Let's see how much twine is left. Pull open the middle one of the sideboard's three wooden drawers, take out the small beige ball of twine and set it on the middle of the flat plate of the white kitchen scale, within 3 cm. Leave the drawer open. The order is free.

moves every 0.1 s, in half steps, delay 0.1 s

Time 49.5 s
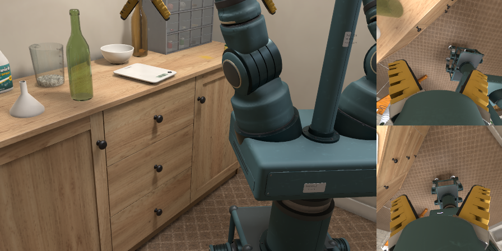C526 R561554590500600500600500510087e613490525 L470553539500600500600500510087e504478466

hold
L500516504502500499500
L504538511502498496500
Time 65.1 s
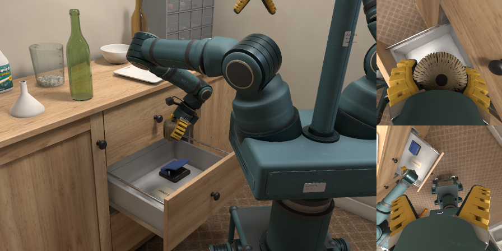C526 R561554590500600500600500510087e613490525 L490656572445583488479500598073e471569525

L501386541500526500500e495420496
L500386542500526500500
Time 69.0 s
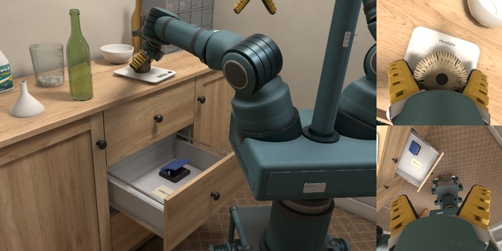C526 R561554590500600500600500510087e613490525 L457614629449583522540500592087e481555535

L540434481
L548422478e489448481
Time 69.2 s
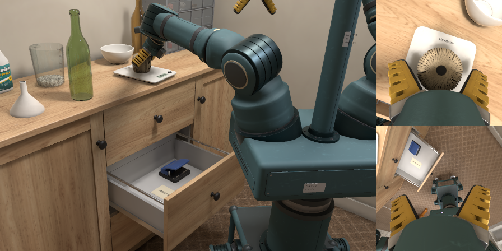C526 R561554590500600500600500510087e613490525 L460608627449583523540500592087e480549533

L551414476
L549418477
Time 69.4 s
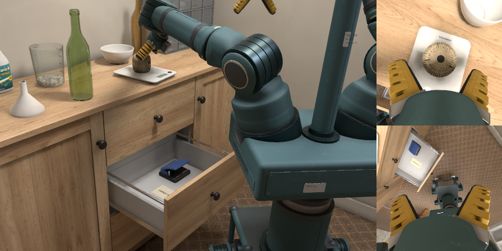C526 R561554590500600500600500510087e613490525 L466600625449583523540500591087e479544531

L539436484
L526460489
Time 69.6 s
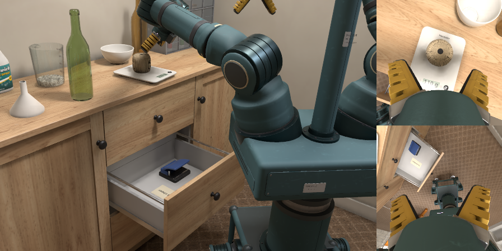C526 R561554590500600500600500510087e613490525 L471591623449583523540500591087e479539529

hold
L502496499
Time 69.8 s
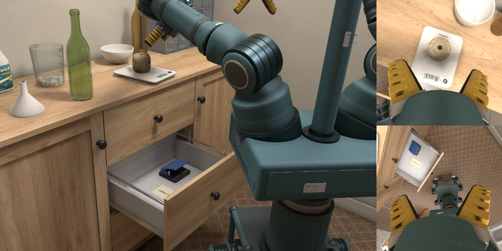C526 R561554590500600500600500510087e613490525 L473588622449583523540500591087e480537529

hold
hold
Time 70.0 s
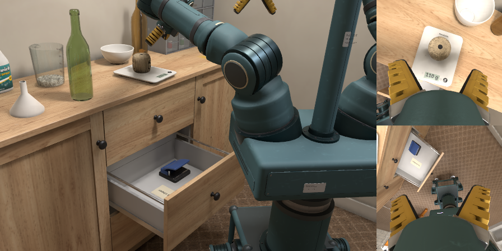C526 R561554590500600500600500510087e613490525 L473588622449583523540500592087e480537529

hold
hold
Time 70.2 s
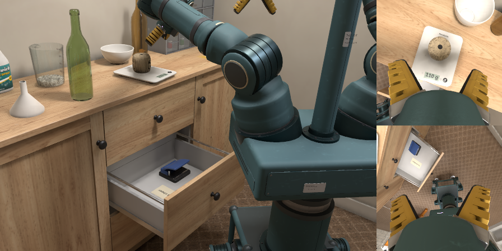C526 R561554590500600500600500510087e613490525 L473588622449583523540500592087e480537529

hold
hold
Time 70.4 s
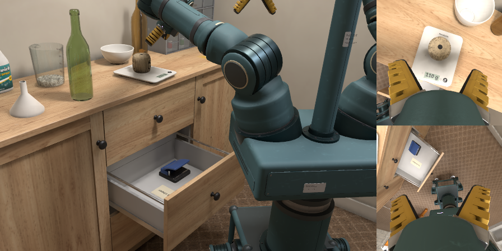C526 R561554590500600500600500510087e613490525 L473588622449583522540500592087e480537529

hold
hold
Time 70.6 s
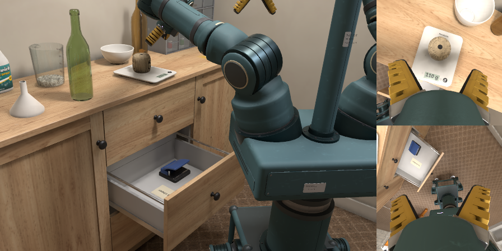C526 R561554590500600500600500510087e613490525 L473588622449583523540500592087e480537529

done
